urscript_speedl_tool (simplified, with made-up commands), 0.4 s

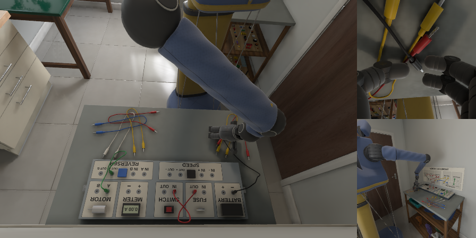R 265 775 386, -9 91 39, -99 -11 2, 20, tips 0 -22 159, 15 20 160, -15 20 160. Base. Camera 793, 7 86 51, 100 -8 0

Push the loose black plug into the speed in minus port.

speedl(in_tool([-0.012, -0.003, 0.023, -0.05, 0.03, -0.06]), a=5)
rq_move(221)
set_thumb([0.000, 0.000, 0.000])
set_index([0.000, 0.000, 0.000])
set_middle([0.000, 0.000, 0.000])
set_base([0.000, 0.000, 0.000])
